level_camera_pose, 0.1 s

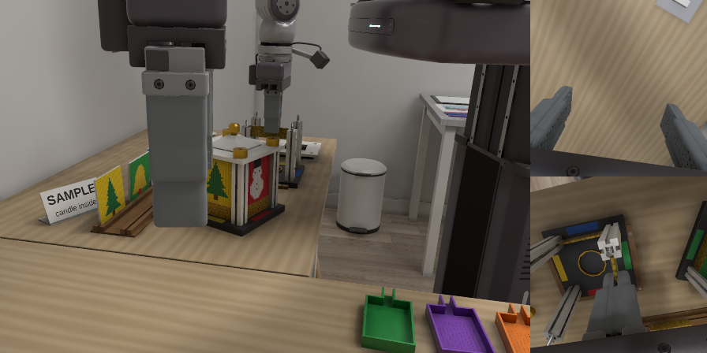R 20 196 899, 0 100 0, -21 0 -98, 2. L -47 98 293, 0 100 0, 8 0 -100, 94. Base. Camera 314, 1 32 95, 100 -3 0
R505549475500600500479500402002 L488525323500600500508500400094 B500500500

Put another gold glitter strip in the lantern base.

R505558475499600500479500402000
